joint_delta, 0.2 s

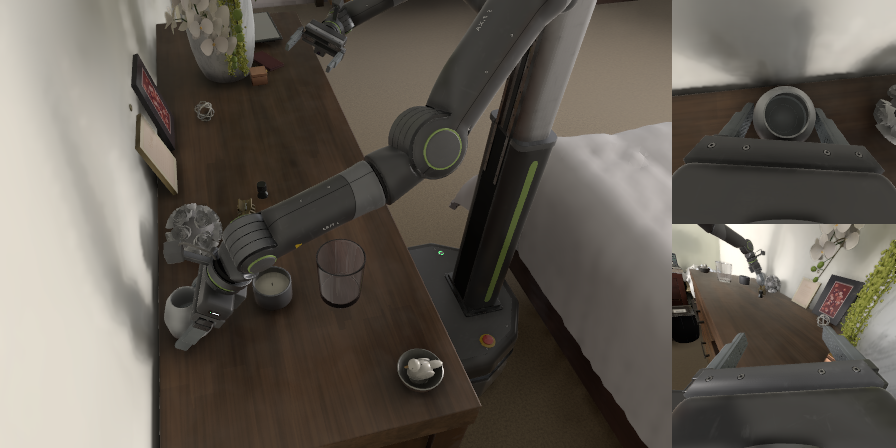R joints -20 34 80 -43 65 -137, 351 -330 79, 62 78 -7, 76 -57 31, 110. L joints 37 24 38 40 -46 149, 706 391 26, 56 -12 -82, -20 -98 0, 85. Torso joints 931. Camera 600 920 725, -18 -69 -70, -97 24 1

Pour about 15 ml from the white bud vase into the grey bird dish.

L499500501500499500467
